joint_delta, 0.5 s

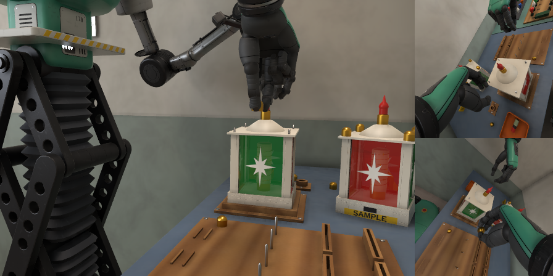R joints 60 47 -78 96 95 -55 -47, 435 -93 1018, -1 -1 -100, 9 100 -1, 8, tips 14 35 124, 24 58 125, 6 58 126, -10 43 55, -22 42 51. L joints 4 25 -9 118 39 -79 -17, 422 166 1033, 1 0 -100, -77 63 -1, 23, tips 15 -29 123, 23 -66 125, 7 -68 125, -10 -40 65, -21 -39 59. Torso joints 450. Base. Camera 523 -604 1028, -31 94 -13, 95 31 0

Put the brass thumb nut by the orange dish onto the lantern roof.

R548289504219607248087492t503514496i498493497m500493496r500500500l500500500 L486545573289628621287505t499504501i500498500m500500501r500500501l500500501 B500500500
